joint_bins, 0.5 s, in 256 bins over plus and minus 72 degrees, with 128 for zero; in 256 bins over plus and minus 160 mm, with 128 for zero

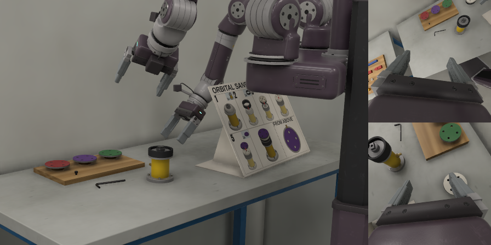R joints 12 49 71 41 86 39 31, 488 -131 948, 33 58 -75, 86 -52 -2, 94. L joints 61 21 12 134 78 42 -10, 323 362 1201, 59 -29 -75, -71 -62 -33, 94. Torso joints 941. Base. Camera -413 1596 1423, 44 -87 -22, -89 -45 3

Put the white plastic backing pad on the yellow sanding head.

137 137 123 122 136 118 132 255 128 128 128 128 128 128 128 255 128 128 128 128
